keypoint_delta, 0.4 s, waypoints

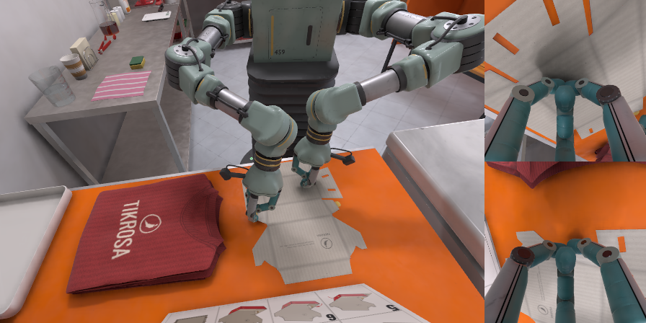R -8 536 295, -21 91 -35, 46 41 79, 7, tips 0 -4 141, 9 6 147, 17 -9 108. L 133 556 413, -16 97 -16, 13 -14 -98, 6, tips 0 6 142, 7 -4 145, 17 10 108. Base. Camera 571, -6 74 67, 100 8 0

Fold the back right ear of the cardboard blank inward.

R500510499502502503498499496t500500501i499499499m500500500 L500509500501500494499502506t500499499i511495506m500500500 B500500500
